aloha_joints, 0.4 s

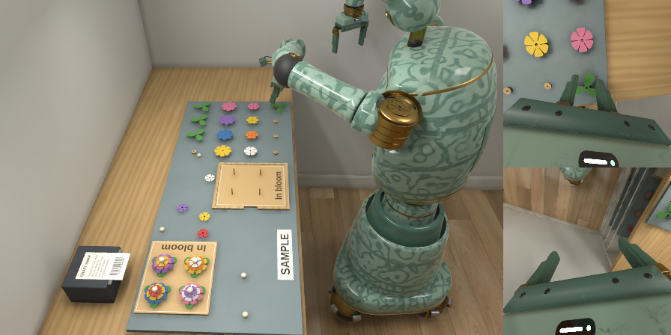R joints 138 72 -102 132 -111 122 -127, 379 -300 213, 0 -1 -100, 57 82 -1, 110. L joints 114 -7 -112 73 113 -83 111, 573 -74 67, 29 4 -96, 11 -99 -1, 33. Torso joints 209. Base. Camera 29 1109 924, 35 -64 -68, -89 -46 -2
[1.991, -0.120, -1.947, 1.266, 1.967, -1.457, 1.943, 0.30, 2.410, 1.259, -1.779, 2.299, -1.940, 2.137, -2.223, 1.00, 0.209, 0.000, 0.000, 0.000]

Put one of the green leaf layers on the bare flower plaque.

[1.986, -0.123, -1.949, 1.264, 1.962, -1.454, 1.945, 0.30, 2.411, 1.260, -1.778, 2.301, -1.939, 2.138, -2.222, 1.00, 0.209, 0.000, 0.000, 0.000]
